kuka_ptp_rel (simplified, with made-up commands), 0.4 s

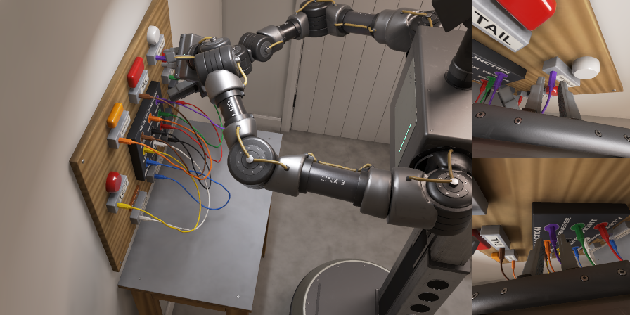R joints 65 37 -75 93 -7 -19 -32, 729 -101 1225, 77 61 -21, 1 -34 -94, 23. L joints 84 -2 -60 69 -52 -46 -35, 736 -115 1343, 76 -42 -49, 0 -76 64, 23. Torso joints 928. Base. Camera 371 859 2198, 11 -62 -78, -98 -19 1

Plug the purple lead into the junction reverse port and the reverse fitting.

R: PTP_REL {A1 0.83, A2 4.46, A3 1.17, A4 16.77, A5 -3.44, A6 -12.64, A7 3.21}
L: PTP_REL {A1 -2.65, A2 6.63, A3 4.60, A4 16.44, A5 -12.61, A6 -3.42, A7 10.07}
